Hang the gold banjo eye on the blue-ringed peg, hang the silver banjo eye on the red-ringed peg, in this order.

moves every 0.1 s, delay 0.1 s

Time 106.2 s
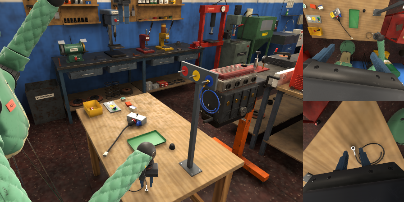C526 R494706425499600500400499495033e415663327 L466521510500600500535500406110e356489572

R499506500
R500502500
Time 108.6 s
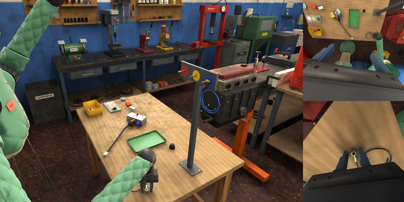C526 R494715425499600500400499493033e414666328 L466521510500600500535500406110e356489572

hold
R498498501500500499467
hold
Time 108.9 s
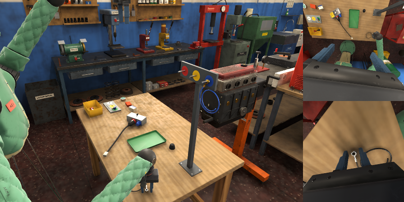C526 R494715425499600500400499493033e414666328 L466521510500600500535500406110e357489572

hold
hold
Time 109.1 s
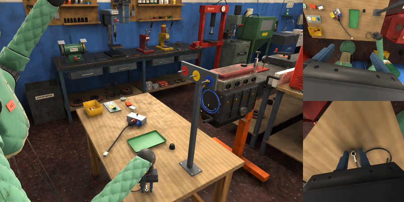C526 R494715426500600500400500493020e414666328 L466521510500600500535500406110e357489572

hold
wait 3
R499492500
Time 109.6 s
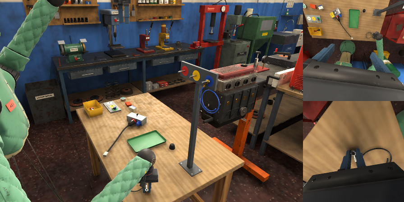C526 R494715426500600500400500493016e414666328 L466521510500600500535500406110e357489572

R499485500
R499475500
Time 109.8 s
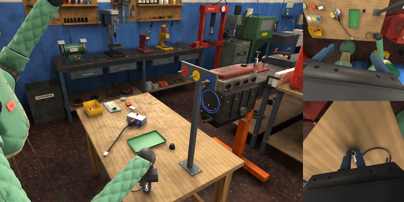C526 R494713426500600500400500493016e414666328 L466521510500600500535500406110e357489572

R499468500
R499456501501499500500
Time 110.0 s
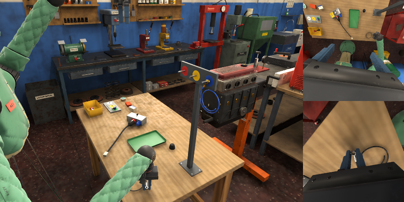C526 R494710425500600500400500493016e414665328 L466521510500600500535500406110e356489572

R500448502502498498500
R501442503504493493500
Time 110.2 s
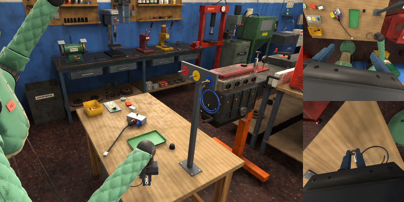C526 R494699426501600501400501492016e416662327 L466521510500600500535500406110e356489572

R503442505505488488500
R505442508507484484500
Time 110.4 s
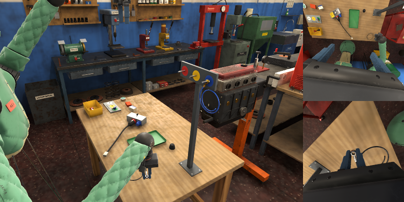C526 R495688426507600504401507487016e417659325 L466521510500600500535500406110e356489572

R505444511507482481500
R506445513507481480500
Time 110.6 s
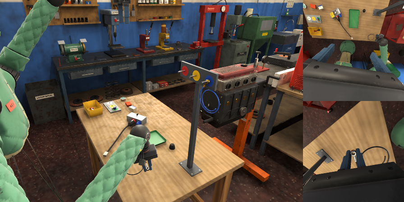C526 R496679427515599508404516479016e417654322 L466521510500600500535500406110e356489572

R508444515506481478500
R508446517504483478500
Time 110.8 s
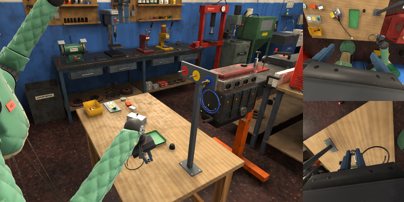C526 R497666430530594517413534465016e417650319 L466521510500600500535500406110e356489572

R508445519503483477500
R508444521502484476500
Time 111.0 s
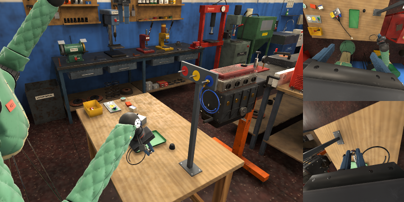C526 R499655434542588524424548456016e417647317 L466521510500600500535500406110e357489572

R508446520501484476500e506496504
R508445521500485475500
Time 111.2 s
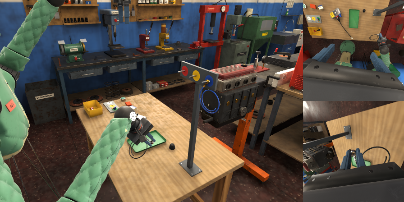C526 R501647437550582529435557450016e418645317 L466521510500600500535500406110e357489572

R507444521500486475500
R507444520499488475500
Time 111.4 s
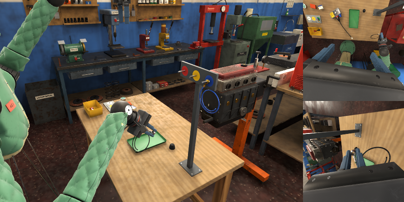C526 R503633442562570536456569442016e420644318 L466521510500600500535500406110e357489572

R507444519498489474500
R507444520497490473500
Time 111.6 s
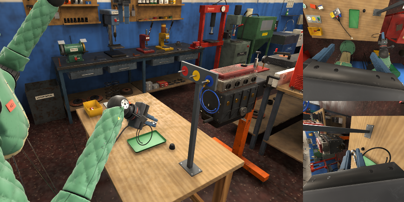C526 R505625445568561540469573439016e421642318 L466521510500600500535500406110e357489572

R506444520496491473500
R506443520495492473500
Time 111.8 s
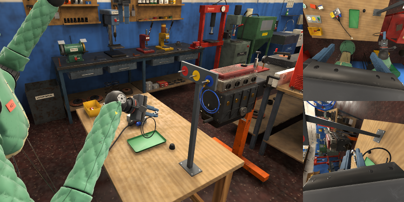C526 R507611450577545545493576435016e423641320 L466521510500600500535500406110e357489572

R505444519495493473500e512501515
R505444519495495472500
